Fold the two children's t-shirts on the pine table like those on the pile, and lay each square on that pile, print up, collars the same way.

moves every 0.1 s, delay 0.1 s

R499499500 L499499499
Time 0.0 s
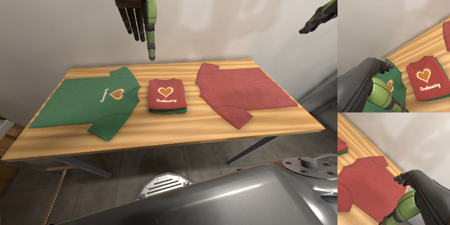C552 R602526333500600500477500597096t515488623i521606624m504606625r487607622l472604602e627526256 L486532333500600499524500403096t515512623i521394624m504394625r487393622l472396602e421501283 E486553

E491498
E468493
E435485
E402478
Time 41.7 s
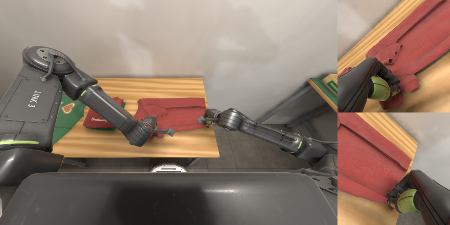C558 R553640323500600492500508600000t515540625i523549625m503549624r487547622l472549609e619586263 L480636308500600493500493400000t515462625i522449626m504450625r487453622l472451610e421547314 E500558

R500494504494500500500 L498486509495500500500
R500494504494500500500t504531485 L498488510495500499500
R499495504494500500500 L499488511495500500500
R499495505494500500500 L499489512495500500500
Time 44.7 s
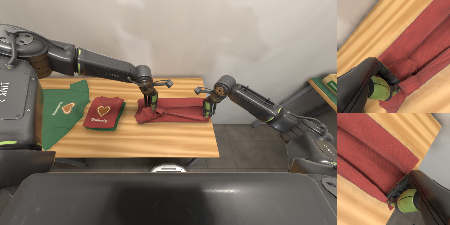C558 R553637333500586448500552586000t515540624i523550625m503549624r487547622l472549609e608586282 L478629338495588453490453412000t515462625i522449626m504450625r487453622l472451610e417535311 E500558

R499502504495500500500 L499510510496504501500
R500503504495500500500 L499511510496504501500
R500503504495500500500 L500512508496504501500i497519491
R499502503496500500500 L500511507497503501500
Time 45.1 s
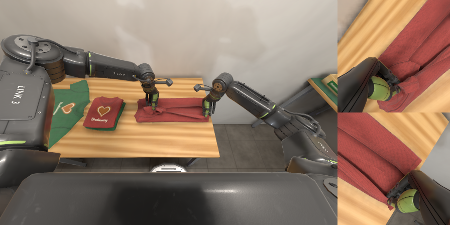C558 R553638335500581442500558581000t515540624i523550626m503549624r487547622l472549609e605586285 L478633343491585447486447417000t515462625i522449626m504450625r487453622l472451610e420540313 E500558

R500501502497500500500 L499508505498502500500
R500501501498500500500 L499505503498502500500
L499502501
hold
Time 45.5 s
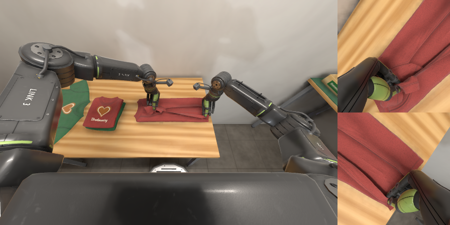C558 R553639336500579438500562579000t515540624i523550626m503549624r487547622l472549609e603586287 L478637345488582445483443419000t515462625i522448626m504450625r487453622l472451610e423545314 E500558

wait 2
Rt504529486i497483492m501494497r500501500 Lt504469486i497518492l500499500
Rt503518492i498495498m501500499r500506500l499505501 Lt502480492i498509496m500501498r500494500l499495500
Rt501499498i499506499m501510500r499517502l499513501 Lt501498498i499495500m500491500r500488500l499489501
Rt501488500i500511500m501514500r500516500l500515500 Lt500509499i499493498m500486500r500485501l500484500
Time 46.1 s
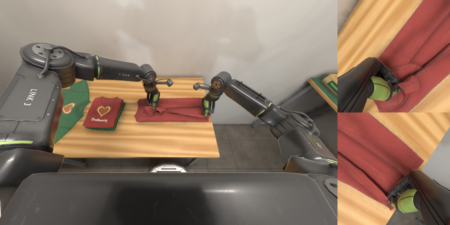C558 R553639336500579438500562579000t514542624i521553626m504552625r487551622l472552610e603586287 L478637345488582445483443419000t515461625i522447626m504448625r487450622l472448610e423545314 E500558

Rt501485501i499512499m500513501 Lt500512500i499489499m500488500r501491500
Rm500507501r501504499l501506499 Li500488499r500493500
Rt500496501i500504500l501503499 Lt500504500i500493500m500498500r500496499l501497499
Rm500499500 Li500499500
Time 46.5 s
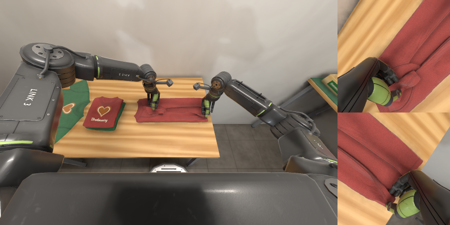C558 R553639336500579438500562579023t515528624i521565625m504565625r488564622l472566609e603586287 L478637345488582445483443419022t515472624i521435625m504435625r488436622l472434610e423545314 E500558

Rt500501500i500499500l500501500 Lt500499500i500501501
Ri500499500
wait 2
L499499499501500500500
R499499500501500500500 L499500500502500499500
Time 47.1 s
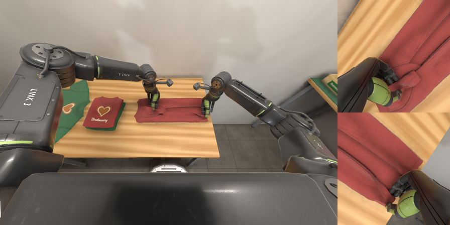C558 R553639336500579438500562579021t515529624i521565626m504564625r488565622l472567609e603586287 L478637345488582445483443419021t515471624i521435626m504435625r488435621l473433609e423545314 E500558

R499499501503499500500 L499500502503500499500
R499499501505499500500 L499500503505499499500
R499499502507500500500 L499500504507499499500
R499499503509500500500 L499501504509499498500
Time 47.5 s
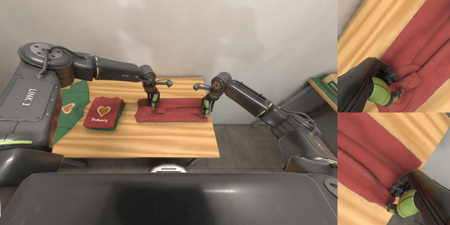C558 R553639337500582443500557582021t515529624i521565626m504564625r488565622l472567609e604586286 L478637347490586450483449416021t515471624i521435626m504435625r488435621l473433609e422544314 E500558

R500499504510500500500 L500501506510499498500
R499499504511500500500 L499501507511499498500
R499500505512500500500 L499501508512498498500e493504498
R499500506512500500500 L499501509512498497500e492508498
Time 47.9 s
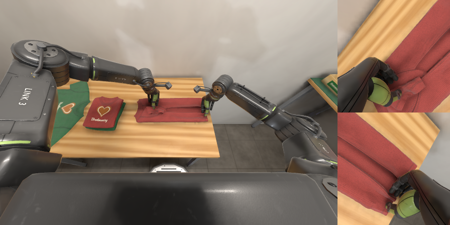C558 R553639340500589454500546589021t515529624i521565626m504564625r488565622l472567609e606587284 L478638350492592461483460410021t515471624i521435626m504435625r488435621l473433609e421543313 E500558

R499500506512500500500 L499501509511498498500
R498500506512500500500 L499501510510497498500
R499502505512500500500 L499502510510497498500
R500501506512500500500 L499501511510497498500
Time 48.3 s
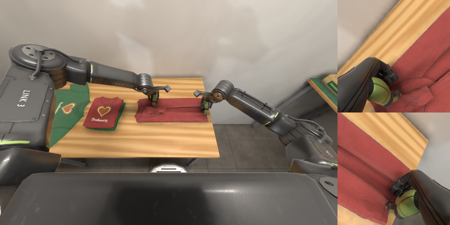C558 R553641343500596470499530596021t515529624i521565626m504564625r488565622l472567609e608588280 L478640355496597477485476404021t515471624i521435626m504435625r488435621l473433609e418545313 E500558

R499500507512500500500e504501494 L499500511510497499500
R499499508511500500500e503500497 L498499511509497499500
R499499508509500500500 L498499512507497499500
R499500508506500500500 L498499513505497499500
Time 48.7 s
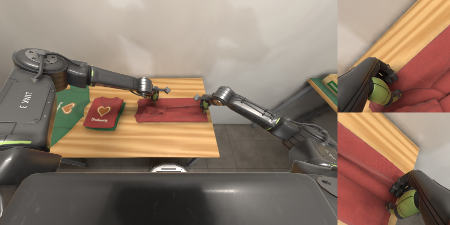C558 R553641348501599489499511599021t515529624i521565626m504564625r488565622l472567609e610588277 L478640362499600492490492401021t515471624i521435626m504435625r488435621l473433609e417548312 E500558

R499499509505500500500 L499499513504498500500
R500499509505500500500 L499499512504498500500
R500498508504501500500 L499499511504498500500
R499497507504501500500 L498498509503498500500
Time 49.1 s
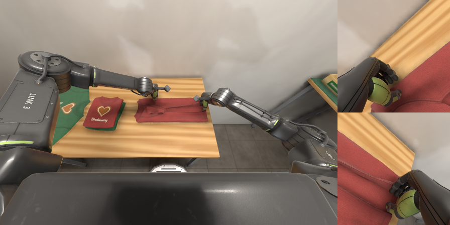C558 R553641352501600496499504600021t515529624i521565626m504564625r488565622l472567609e610589277 L478640367500600497493497400021t515471624i521435626m504435625r488435621l473433609e418549313 E500558

R499495507503500500500 L499496508502498499500
R500490505 L499491507502497499500
R501484505 L499485505501497500500
R501480504 L498481504
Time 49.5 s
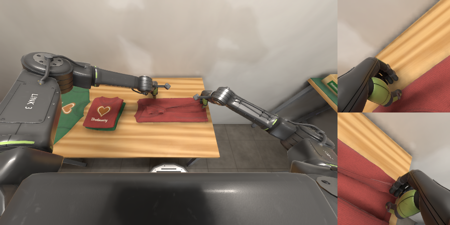C558 R553638355500600500500501600021t515529624i521565626m504564625r488565622l472567609e609588278 L477638372500600501497501400021t515471624i521435626m504435625r488435621l473433609e419549313 E500558

R501479503 L498480503500499500500
R501480502 L498481502500498500500
R501483501 L499483501
R501486500 L499487500500499500500
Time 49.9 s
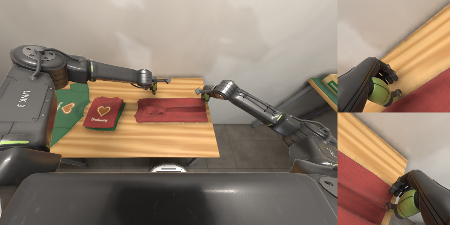C558 R554630357500600500500500600021t515529624i521565626m504564625r488565622l472567609e610585280 L477630373500600501499501400021t515471624i521435626m504435625r488435621l473433609e418544313 E500558

R501490500 L499491500
L499495500
L499498499
R499499499
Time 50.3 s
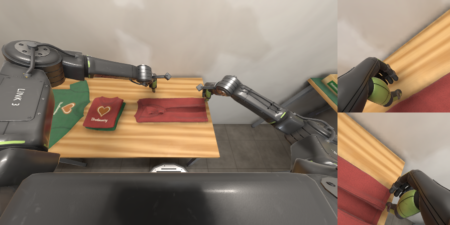C558 R554627357500600499500501600021t515529624i521565626m504564625r488565622l472567609e610585280 L477627374500600501500501400021t515471624i521435626m504435625r488435621l473433609e418543313 E500558

hold
R499499499500499500500t500492500i500508500m500509500r500509500l500508500 L499499498t500496500i500506500m500504500r500504500l500504500
R499499499500497500500t500491500i500509500m500510500l500509500 L500499496
R499499500501495500500r500508500 L500499493t500496500i500506499m500504500r500504500l500504500e501496500
R499499500501492500500i500503500 L501499491t500496500i500506499m500504500r500505500l500504500
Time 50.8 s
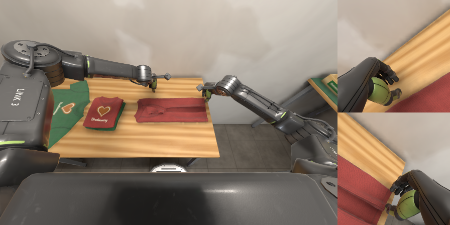C558 R554627357500600500497501600036t515521624i521572626m504573625r488573622l472575609e611584280 L477627373500600501500501400013t515468624i521440626m504438625r488438621l472436609e418542312 E500558

R499500500500490500500 L502498488t500496500i500505500m500504500l500504500
R499501501500487500500 L502499485t500496500m500504500r500505500l500504500
R498501501500485500500 L502499484t500496500i500504500m500504500r500505500l500504500
R498501501500483500500 L502499482t500496500i500504500m500504500r500505500l500504500
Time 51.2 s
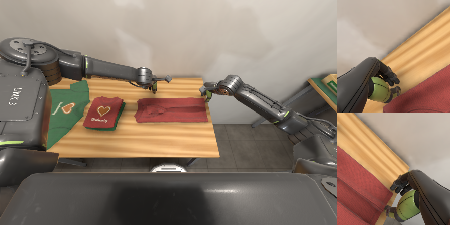C558 R554628358501600500480500598040t515520624i521574626m504574625r488575622l472576609e612583279 L478627368500600501500501400004t515463624i521446625m504443625r488444621l472441609e417541312 E500558

R498501501500482500500 L502499481t500496500m500505500r500505500l500504500
R498501501500482500500 L502499480t500496500i500502500m500505500r500503500l500504500
R498501501501482500500 L502499480t500496499i500504499m500501500
R499502501501482500500 L502499481t501485495i499509497m500503499
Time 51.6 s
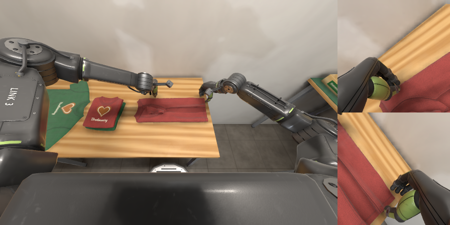C558 R553629359501600499455501589040t515520624i521574626m504574625r488575622l472576609e613581280 L479627360500600501500501400000t515459625i521448626m504449625r488449622l472446609e415541311 E500558

R499502501500482500500e499494505 L501499481t502477490i499513494m501505497
R498501501500482500500 L501500481499500500500t502487495i499508497m500503499
R497501501500482500500 L501500481t501498499i499503499m500499500
R498501501500482501500 L501500481t501500499i499503499
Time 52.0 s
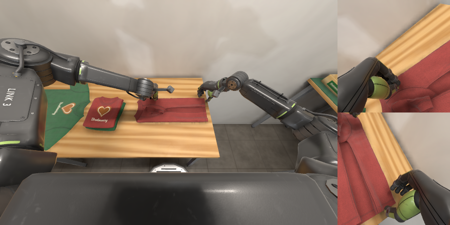C558 R553631360501600500433501574040t515520624i521574626m504574625r488575622l472576609e612579282 L480627352500600500500500400000t514456623i522448626m504449625r488449622l472447609e414541311 E500558

R498501501501481500500 L501500481
R498501501501481500500 L501501481i500503499m500501500
R498501502500482500500 L501502481
R498501502500482500500 L501504482
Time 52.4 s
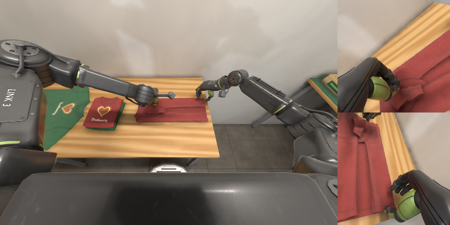C558 R552632361500600500415500553040t515520624i521574626m504574625r488575622l472576609e609580285 L481628344500600500500500400000t514458623i521449626m504449625r488449622l472447609e413542311 E500558

R498501501500482500500 L500506482
R498501501500482500500 L500507481
R498501501501482500500 L500508482
R498501501501483500500 L501508483
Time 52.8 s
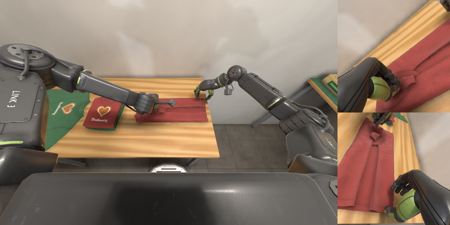C558 R551632362500600500404500528040t515520624i521574626m504574625r488575622l472576609e604581290 L481631337500600500500500400000t514458623i521449626m504449625r488449622l472447609e414545311 E500558

R499501501500484500500 L501507484
R499501501500486499500 L500506487
R499501500500490499500 L500505489
R499500499500493500500 L500504491
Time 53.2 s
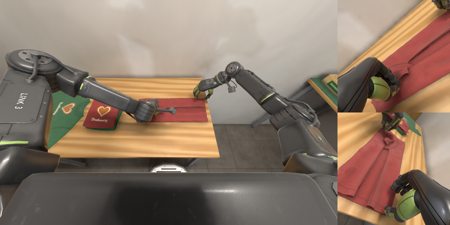C558 R551633363500600500400500508040t515520624i521574626m504574625r488575622l472576609e600581294 L481634331500600500500500400000t514458623i521449626m504449625r488449622l472447609e414548311 E500558

R499499499500495500500 L499503494
R499499499500497500500 L499501497
Li500503499
hold
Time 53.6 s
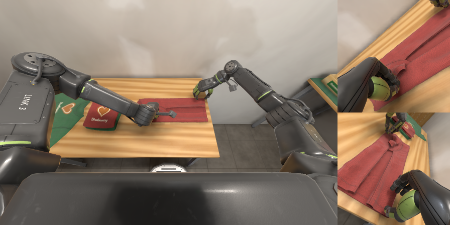C558 R551634363500600500400500500040t515520624i521574626m504574625r488575622l472576609e598580296 L481635329500600500500500400000t514458623i521449626m504449625r488449622l472447609e415549312 E500558

hold
L499502500501500500500
L499505501502500500500e502503501
L498507501503500500500e503505501
L498507502503500500500t501496500i499503499e504505501
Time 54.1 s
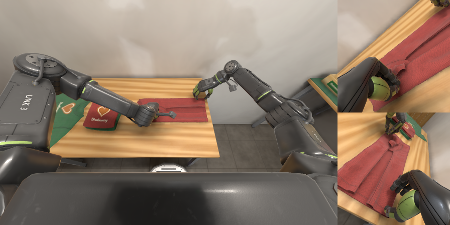C558 R551634363500600500400500500040t515520624i521574626m504574625r488575622l472576609e598581296 L481637330500600502500502400000t514458623i522449626m504449625r488449622l472447609e416550312 E500558

L498507504504500500500e501508500
L499506505504499500500e501506501
Re500497502 L498504505504499499500t501496499
L499502506503500500500t502486495i499511496m500503499r500504500l500504500
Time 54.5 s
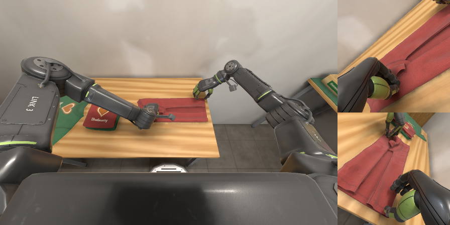C558 R551633363500600500400500500040t515520624i521574626m504574625r488575622l472576609e598580296 L481640331500600506500506400000t514458624i521448626m504449625r488449622l472447609e416552312 E500558

L499500507503500500500t503476489i498516493m501505497
L499501508503500500500t504472486i498519492m501507496
L498500509503500500500
L499499510503500500500
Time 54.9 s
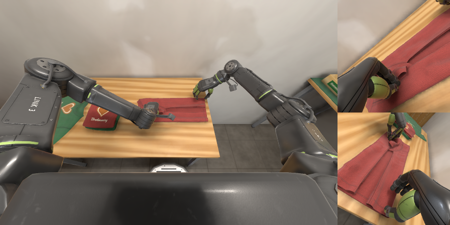C558 R551633363500600500400500500040t515520624i521574626m504574625r488575622l472576609e598579296 L480641336500599511501511401000t513454623i521450626m504450625r488453622l472451609e417553312 E500558

L499499511
L499499511
L499499513501500500500
L499499513
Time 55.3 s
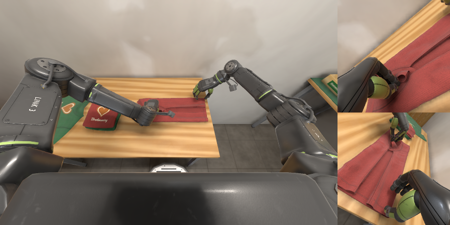C558 R551633363500600500400500500040t515520624i521574626m504574625r488575622l472576609e598579296 L480641340500599513500513401000t513454623i521450625m504450625r488453622l472451609e417553312 E500558

L499498514
L498498514
L498498513
L499498511
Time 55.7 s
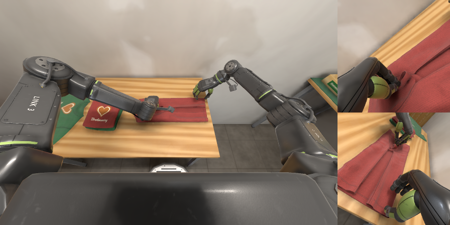C558 R551633363500600500400500500040t515520624i521574626m504574625r488575622l472576609e598579296 L480640347500599514500514401000t513454623i521450625m504450625r488453622l472451609e417552312 E500558

hold
L499499501
hold
L499499499
hold
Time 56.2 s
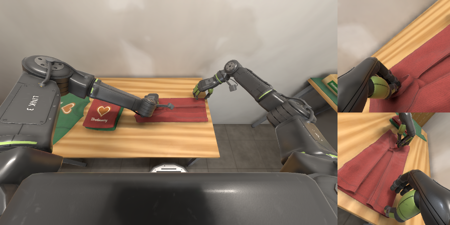C558 R551633363500600500400500500040t515520624i521574626m504574625r488575622l472576609e598579296 L480640350500599514500514401000t513454623i521450625m504450625r488453622l472451609e417552312 E500558

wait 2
L500500501
L500500503499500500500
L500500506
L499500508499500499500
L499501509498500499500
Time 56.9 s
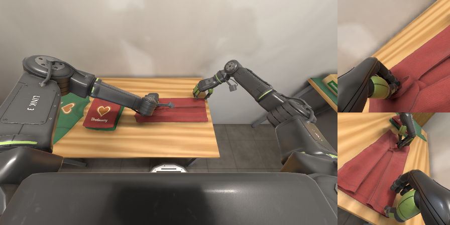C558 R551633363500600500400500500040t515520624i521574626m504574625r488575622l472576609e598579296 L480641351500599513500513401000t513454623i521450625m504450625r488453622l472451609e417552312 E500558

L499501509
L500500509499500500500
L500500509498501500500
L499500509498501500500
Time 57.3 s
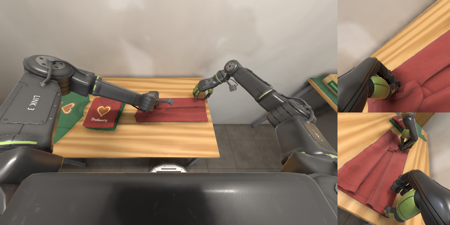C558 R551633363500600500400500500040t515520624i521574626m504574625r488575622l472576609e598579296 L480642356500599510500510401000t513454623i521450625m504450625r488453622l472451609e418551313 E500558

L499500509498500500500
L499500509498500500500
L499500509498500500500
L499500509498500500500
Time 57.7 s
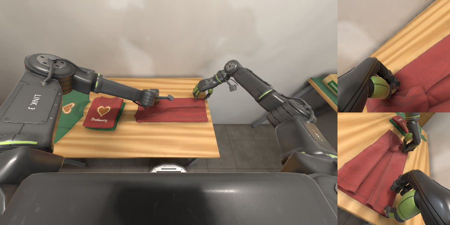C558 R551633363500600500400500500040t515520624i521574626m504574625r488575622l472576609e598579296 L480642360500600507500507400000t513454623i521450625m504450625r488453622l472451609e420551313 E500558

L499499510498500500500
L498499510498500500500
L498499510498500500500
L498498510498500500500
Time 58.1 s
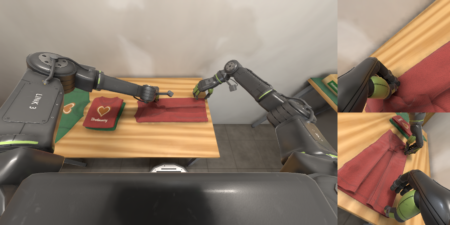C558 R551633363500600500400500500040t515520624i521574626m504574625r488575622l472576609e598579296 L479642365500600503500503400000t513454623i521450625m504450625r488453622l472451609e421550314 E500558

L499498510498500500500
L499497509498500500500
L499494508
L499488508
